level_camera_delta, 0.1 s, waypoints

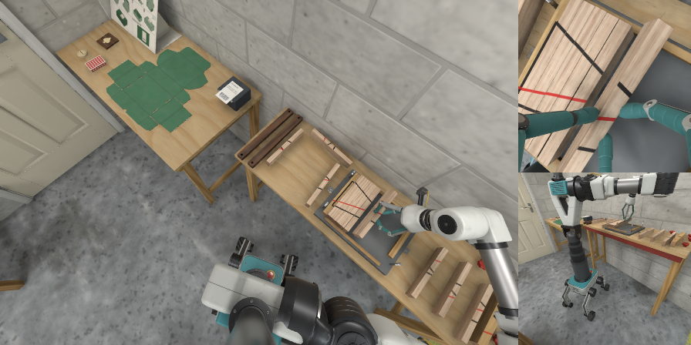R 425 867 178, -19 94 27, 71 32 -63, 25, tips 0 -13 199, 18 12 200, -18 12 200. Base. Head 20 69. Camera 1783, -1 93 37, 100 1 0

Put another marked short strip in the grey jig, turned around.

R500504500500500500486t500529488i490476493m510476493 B500500500
